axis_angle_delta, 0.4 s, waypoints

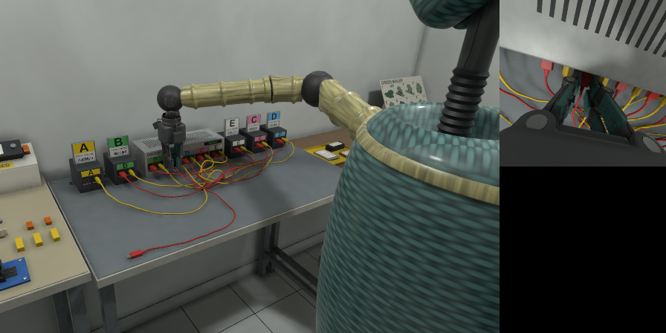R 822 -401 56, 0 0 -100, -48 -87 0, 16. Base. Camera 113 577 598, 36 -84 -41, -91 -42 6

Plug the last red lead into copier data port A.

position: 0.8 -0.4 0.1; gripper: 0.0
base: 0.0 0.0 0.0
